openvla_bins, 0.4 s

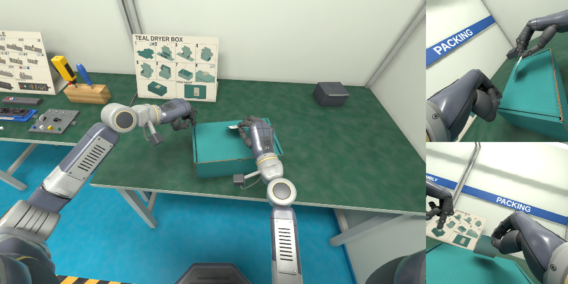R 92 -47 602, -34 -33 88, 10 -94 -32, 0, tips 15 40 123, 20 51 125, 5 54 125, -12 55 121, -28 50 109. L -68 -59 633, 36 36 86, -69 72 -1, 0, tips 21 -45 80, 18 -48 124, 6 -43 75, -10 -40 66, -22 -39 60. Base. Head 0 50. Camera 634, 0 -64 -77

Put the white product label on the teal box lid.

121 132 125 128 128 128 0 128 128 128 128 128 128 128 128 128 128 128 128 128 128 128 128 125 129 132 134 133 0 128 128 128 128 128 128 128 128 128 128 128 128 128 128 128 128 128 128 128 128
